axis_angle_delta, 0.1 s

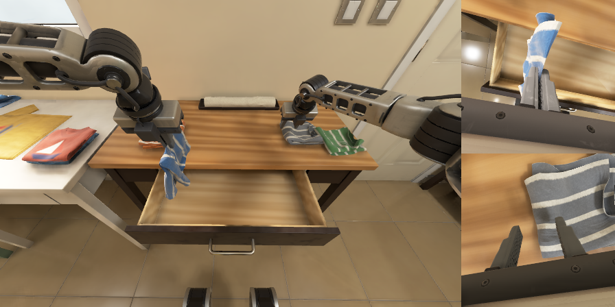R 664 -238 866, 42 0 -91, -1 -100 0, 48. L 422 155 987, 29 0 -96, 0 -100 0, 3. Base. Head 0 46. Camera 121 0 1258, 70 0 -72, 0 -100 0

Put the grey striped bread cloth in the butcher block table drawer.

right position: 0.8 -0.4 -0.4; rotation: 0.05 -0.89 0.46 0.5
left position: -0.7 -3.0 -1.5; rotation: -0.96 -0.09 -0.27 0.2; gripper: 0.0
base: 0.0 0.0 0.0
